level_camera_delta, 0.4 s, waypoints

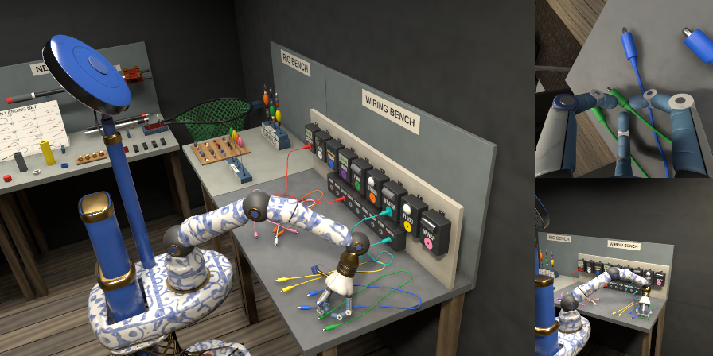R 78 1104 1059, -44 85 -29, 70 53 48, 20, tips 0 -18 133, 16 8 133, -16 9 133. Base. Camera 1930, -5 49 87, 99 10 0

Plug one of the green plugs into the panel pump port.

R500499501500500500501t500501499i500500500m500501500 B500500500
